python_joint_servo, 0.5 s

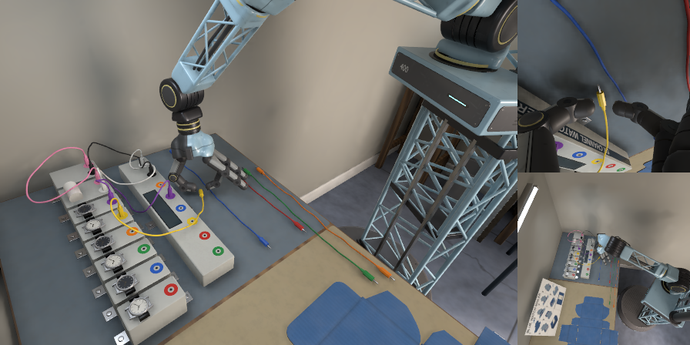R joints -17 72 -34 89 63 54 139, 728 -11 23, -14 23 -96, -98 14 17, 24, tips 0 -25 158, 30 125 157, 0 23 160, -30 125 157. Torso joints 696. Base. Camera 756 662 612, -22 -76 -61, -97 21 9
arm.servo_j([-0.303, 1.255, -0.595, 1.557, 1.099, 0.938, 2.434])
arm.gripper.move(0.024)
arm.move_thumb(0.000, -0.025, 0.158)
arm.move_index(0.030, 0.125, 0.157)
arm.move_middle(0.000, 0.023, 0.160)
arm.move_ring(-0.030, 0.125, 0.157)
torso.move(0.696)
base.move(0.000, 0.000, 0.000)

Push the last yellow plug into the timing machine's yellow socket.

arm.servo_j([-0.296, 1.273, -0.584, 1.544, 1.107, 0.925, 2.427])
arm.move_thumb(0.000, -0.025, 0.157)
